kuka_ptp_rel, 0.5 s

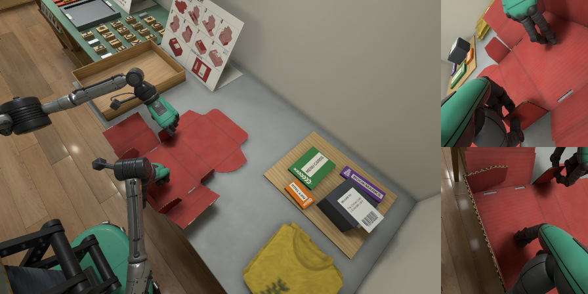R joints 50 23 -50 105 43 -96 17, 448 -32 35, -26 -22 -94, 73 59 -35, 96, tips 17 -16 122, 24 106 124, 6 98 126, -10 41 66, -22 39 60. L joints 61 23 -39 64 75 -79 -71, 615 119 46, 16 0 -99, -3 100 0, 0, tips 17 -36 106, 19 -50 108, 6 -45 62, -10 -43 56, -22 -42 51. Torso joints 228. Base. Camera 422 -355 734, 37 37 -85, 76 -65 4

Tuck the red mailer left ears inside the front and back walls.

R: PTP_REL {A1 1.45, A2 0.34, A3 -0.13, A4 -1.77, A5 3.67, A6 0.33, A7 -8.30}
R: GRIP(95.7)
R: SET_thumb({thumb_x 0.3, thumb_y 0.0, thumb_z 0.2})
R: SET_middle({middle_x -0.4, middle_y 6.9, middle_z -3.3})
L: PTP_REL {A1 -0.07, A2 0.10, A3 0.05, A4 0.14, A5 0.05, A6 -0.02, A7 0.01}
L: GRIP(0.6)
